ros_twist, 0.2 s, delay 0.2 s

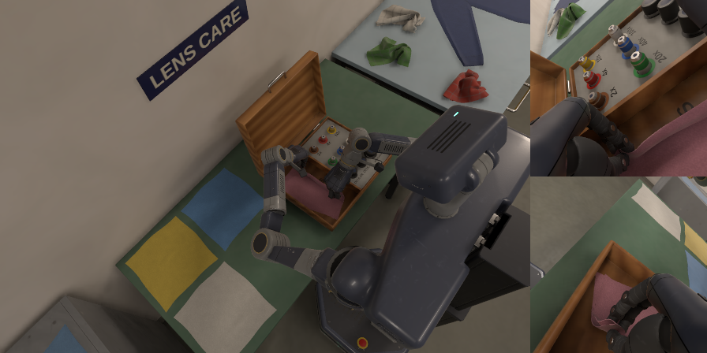R 318 -108 34, -1 0 -100, 1 100 0, 0, tips 16 40 122, 24 54 124, 6 53 123, -10 43 56, -22 42 51. L 501 -109 35, 0 0 -100, 0 100 0, 0, tips 13 -42 123, 25 -50 126, 6 -60 123, -10 -43 56, -22 -42 51. Base. Camera 58 409 1224, 39 -30 -87, -75 -66 -11

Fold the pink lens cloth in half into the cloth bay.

right_twist: {linear: {x: 0.000, y: -0.020, z: -0.005}, angular: {x: 0.00, y: 0.00, z: 0.00}}
right_gripper: {position: 0.000}
right_thumb: {thumb_x: 0.000, thumb_y: 0.000, thumb_z: 0.000}
right_index: {index_x: 0.000, index_y: 0.000, index_z: 0.000}
right_middle: {middle_x: 0.000, middle_y: 0.000, middle_z: 0.000}
right_ring: {ring_x: 0.000, ring_y: 0.000, ring_z: 0.000}
right_little: {little_x: 0.000, little_y: 0.000, little_z: 0.000}
left_twist: {linear: {x: -0.002, y: -0.016, z: -0.008}, angular: {x: 0.00, y: 0.00, z: 0.00}}
left_gripper: {position: 0.000}
left_thumb: {thumb_x: 0.000, thumb_y: 0.000, thumb_z: 0.000}
left_index: {index_x: 0.000, index_y: 0.000, index_z: 0.000}
left_middle: {middle_x: 0.000, middle_y: 0.000, middle_z: 0.000}
left_ring: {ring_x: 0.000, ring_y: 0.000, ring_z: 0.000}
left_little: {little_x: 0.000, little_y: 0.000, little_z: 0.000}
cmd_vel: {linear: {x: 0.000, y: 0.000}, angular: {z: 0.00}}
